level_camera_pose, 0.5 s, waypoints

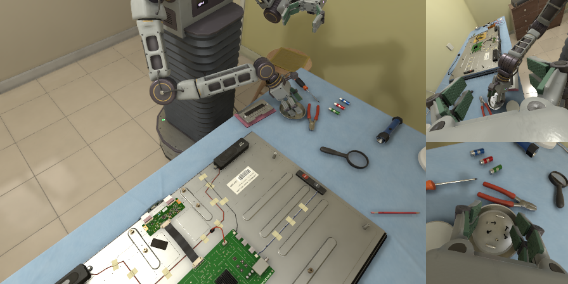R 360 780 789, 69 70 -16, -22 -1 -98, 69. L 321 495 931, -53 44 -73, -77 12 63, 112. Camera 818, 0 80 60, 100 0 0
R590695447569570484478499402069 L580624483447544427423512563112

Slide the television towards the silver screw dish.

R589680446567572479471500404066
